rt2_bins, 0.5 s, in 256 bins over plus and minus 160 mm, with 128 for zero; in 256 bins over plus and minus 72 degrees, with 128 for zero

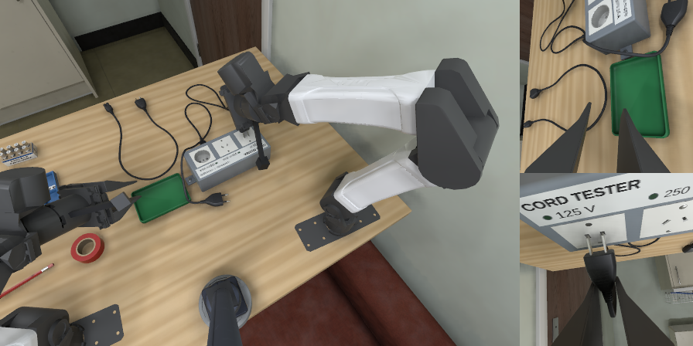R 363 -186 103, 78 3 -62, -7 100 -5, 18. L 263 95 114, 53 -58 -63, -70 13 -71, 30. Camera -97 -28 631, 48 -22 -85, -41 -91 0

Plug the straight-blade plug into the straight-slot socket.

0 127 128 126 128 128 128 197 128 128 128 128 128 128 153
